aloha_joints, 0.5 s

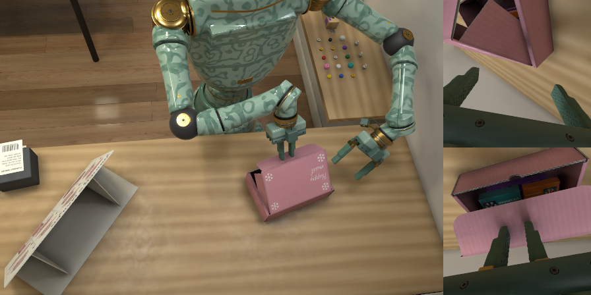R joints 81 13 -79 107 89 -123 125, 492 6 175, 50 2 -87, -5 100 -1, 24. L joints 76 50 -74 83 130 -60 12, 586 183 156, 25 -71 -66, 47 68 -56, 108. Torso joints 328. Base. Camera 859 -406 1243, -38 19 -91, 32 95 7
[1.324, 0.865, -1.300, 1.456, 2.261, -1.055, 0.212, 0.98, 1.410, 0.222, -1.373, 1.862, 1.555, -2.153, 2.186, 0.21, 0.328, 0.000, 0.000, 0.000]

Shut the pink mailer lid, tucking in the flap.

[1.277, 0.449, -1.191, 0.882, 2.503, -1.375, 0.041, 0.98, 1.405, 0.221, -1.374, 1.853, 1.547, -2.149, 2.177, 0.22, 0.329, 0.000, 0.000, 0.000]
